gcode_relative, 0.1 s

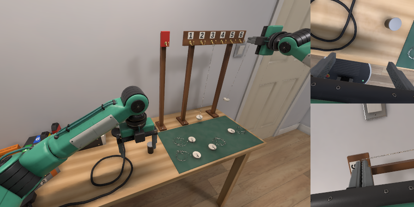R 654 -720 478, 98 -22 -3, -3 1 -100, 2. L 492 -97 132, 0 0 -100, 0 -100 0, 110. Camera 139 -34 528, 82 -30 -49, -34 -94 0

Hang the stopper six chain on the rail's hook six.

T1 G91 G1 X1.2 Y-0.9 Z-12.5 A0.0 B0.0 C0.0 S4.9
